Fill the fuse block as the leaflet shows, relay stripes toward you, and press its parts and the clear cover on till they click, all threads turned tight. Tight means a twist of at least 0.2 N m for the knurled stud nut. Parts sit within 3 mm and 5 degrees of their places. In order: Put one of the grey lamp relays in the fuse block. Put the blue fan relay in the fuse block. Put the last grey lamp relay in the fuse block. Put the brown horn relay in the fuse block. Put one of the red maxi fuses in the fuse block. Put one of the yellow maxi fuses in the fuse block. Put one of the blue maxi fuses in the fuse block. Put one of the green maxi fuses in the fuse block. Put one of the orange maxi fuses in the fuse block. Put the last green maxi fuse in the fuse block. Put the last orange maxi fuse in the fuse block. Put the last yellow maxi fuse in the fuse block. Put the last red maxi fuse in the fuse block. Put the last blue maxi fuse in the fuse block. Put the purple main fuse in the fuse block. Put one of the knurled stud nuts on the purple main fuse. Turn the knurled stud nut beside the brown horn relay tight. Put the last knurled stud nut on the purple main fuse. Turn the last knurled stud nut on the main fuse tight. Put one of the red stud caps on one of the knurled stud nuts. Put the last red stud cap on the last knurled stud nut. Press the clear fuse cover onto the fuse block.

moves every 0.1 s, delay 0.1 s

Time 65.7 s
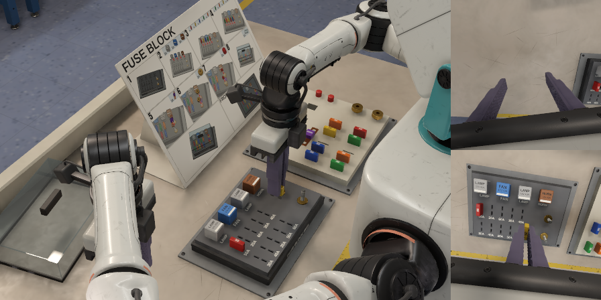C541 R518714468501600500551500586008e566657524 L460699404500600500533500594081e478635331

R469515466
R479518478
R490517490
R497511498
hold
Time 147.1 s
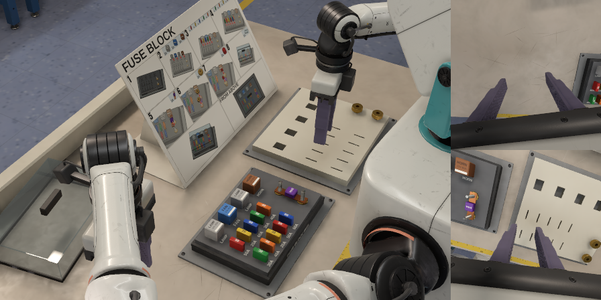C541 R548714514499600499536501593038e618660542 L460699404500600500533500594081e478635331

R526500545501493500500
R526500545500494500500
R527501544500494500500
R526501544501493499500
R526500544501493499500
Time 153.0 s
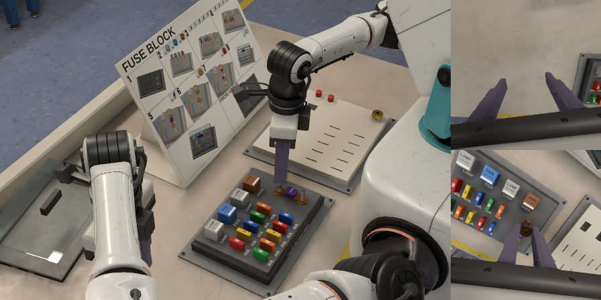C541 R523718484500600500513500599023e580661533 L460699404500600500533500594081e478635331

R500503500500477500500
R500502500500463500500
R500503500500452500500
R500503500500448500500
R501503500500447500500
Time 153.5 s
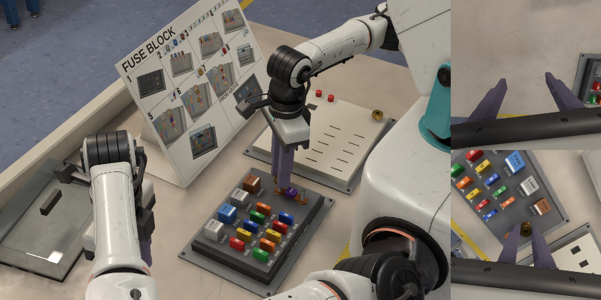C541 R523720484500600500461500592023e580662533 L460699404500600500533500594081e478635331

R501503500500447500500
R500504500500447500500
R499504500500446500500
R500503500500448500500
R500502500500458500500
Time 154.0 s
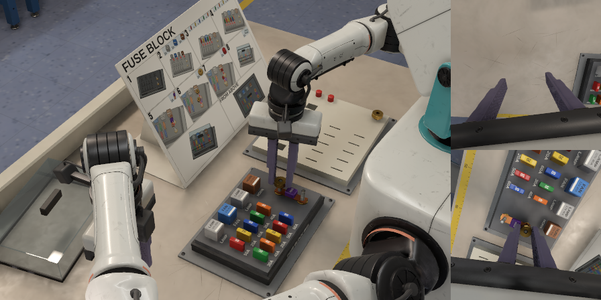C541 R523722484500600500401500516023e580663533 L460699404500600500533500594081e478635331

R500502500500470500500
R500503500500484500500
R500504500500496500500
R500503500500511500500
R499501500500525500500
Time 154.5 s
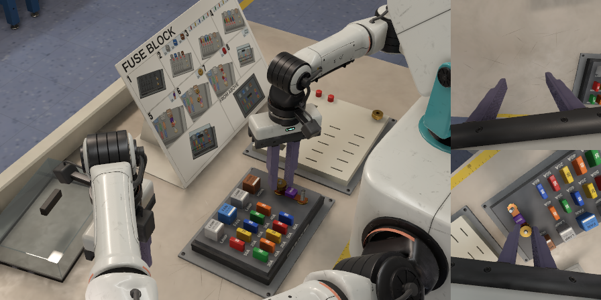C541 R524724484500600500405500469023e580663534 L460699404500600500533500594081e478635331

R499501500500540500500
R500501500500551500500
R500501500500555500500e500500500
R500501500500556499500
R500501500500556500500
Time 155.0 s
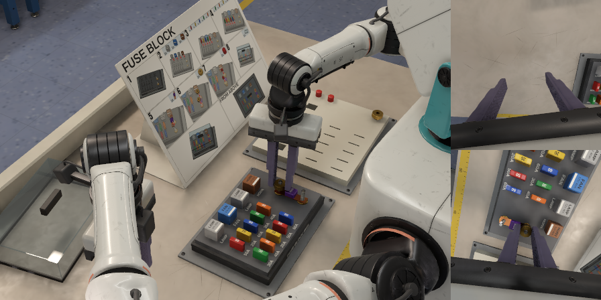C541 R524724484500600500409500543023e580664533 L460699404500600500533500594081e478635331

R500501500500555500500
R500501500500556500500
R500500500500556500500
R500500500500556500500
R500500500500555500500e501499501
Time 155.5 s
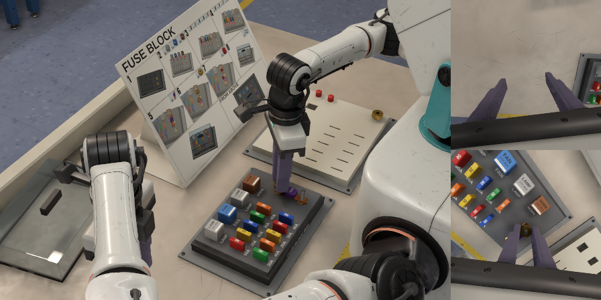C541 R523724484500600500492500600023e580665533 L460699404500600500533500594081e478635331

R500500500500555500500
R500500500500555500500
R500500500500555500500
R500500499500555500500
R500500499500555500500
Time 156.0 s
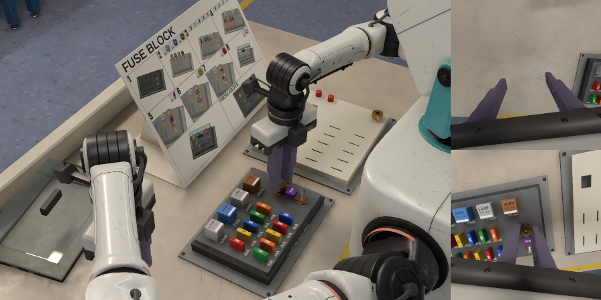C541 R524724484500600500582500557023e580666533 L460699404500600500533500594081e478635331

R500500499500553500500
R500500499500544500500
R500500499500532500500
R500499499500517500500
R499499499500506500500
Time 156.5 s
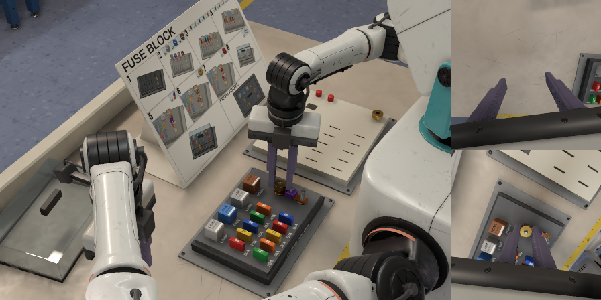C541 R524724485500600500597500474023e580668533 L460699404500600500533500594081e478635331

hold
hold
R499500499500499501510
R499500499500499501508
hold
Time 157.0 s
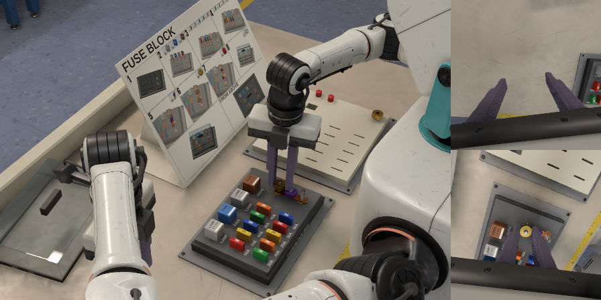C541 R524724485500600500595500469023e580668533 L460699404500600500533500594081e478635331

R499500499500500500500
hold
hold
hold
R500502501
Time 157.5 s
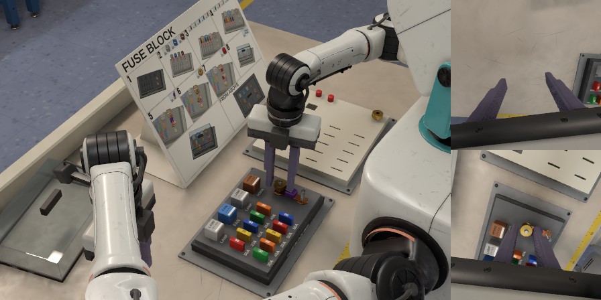C541 R523724484500600500595500469031e580668533 L460699404500600500533500594081e478635331

R500503500
R501503500
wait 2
R500499500
R500497500500498500500
R500497500500486500500
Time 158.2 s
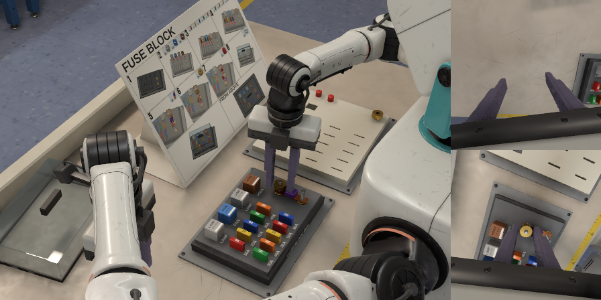C541 R524725484500600500595500469031e580668533 L460699404500600500533500594081e478635331

R500499500500473500500
R500500500500460500500
R500500500500450500500
R500500500500445500500
R500500500500445500500
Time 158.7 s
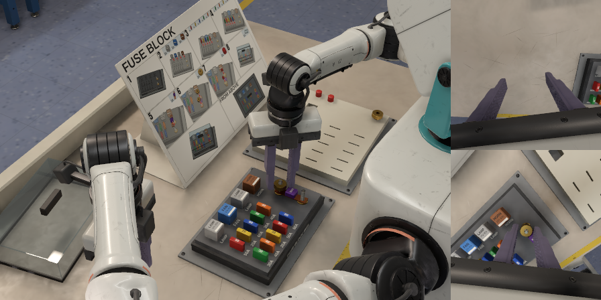C541 R523724484500600500596500526031e580667533 L460699404500600500533500594081e478635331

R500500500500445500500
R500500500500445500500
R500500500500445500500
R500500500500445500500
R500500501500445500500
